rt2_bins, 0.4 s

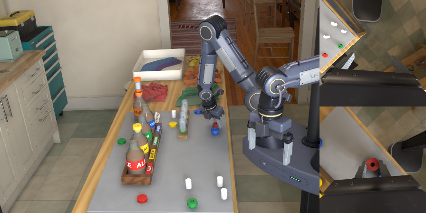R 25 -483 897, -34 -4 -94, -13 99 0, 37. L 429 120 1189, 0 0 -100, 0 100 0, 110. Base. Camera 1246 708 1829, -54 -72 -43, -77 63 -9

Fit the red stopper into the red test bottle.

0 137 128 162 128 128 133 206 128 128 128 128 128 128 0 128 128 128
